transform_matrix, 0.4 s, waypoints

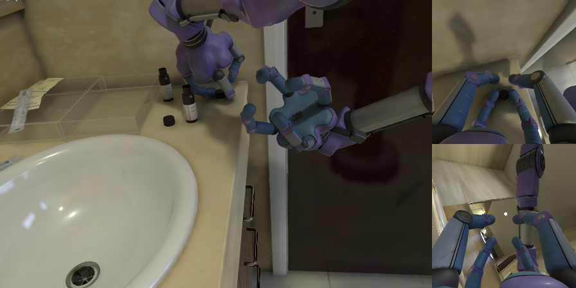R 519 38 909, 0 77 64, 69 -46 55, 60, tips 0 -40 179, 40 0 179, 0 40 179, -40 0 178. L 779 -109 830, 20 -55 -81, -47 -78 42, 36, tips 0 27 179, 27 0 179, 1 -28 179, -27 1 179. Camera 202 471 1161, 62 -58 -53, -72 -68 -11
right matrix: -0.720 0.694 -0.001 0.519 -0.448 -0.463 0.765 0.038 0.530 0.551 0.644 0.909; gripper: 0.060; thumb: 0.000 -0.040 0.179; index: 0.040 0.000 0.179; middle: 0.000 0.040 0.179; ring: -0.040 0.000 0.178
left matrix: 0.860 -0.469 0.200 0.779 -0.295 -0.778 -0.555 -0.109 0.416 0.418 -0.808 0.830; gripper: 0.036; thumb: 0.000 0.027 0.179; index: 0.027 0.000 0.179; middle: 0.001 -0.028 0.179; ring: -0.027 0.001 0.179

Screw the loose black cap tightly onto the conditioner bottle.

right gripper: 0.061; thumb: 0.000 -0.040 0.178; index: 0.039 0.000 0.178; ring: -0.041 0.000 0.178
left matrix: 0.861 -0.468 0.199 0.778 -0.295 -0.778 -0.555 -0.108 0.415 0.419 -0.808 0.835; middle: -0.003 -0.027 0.179; ring: -0.026 -0.003 0.179
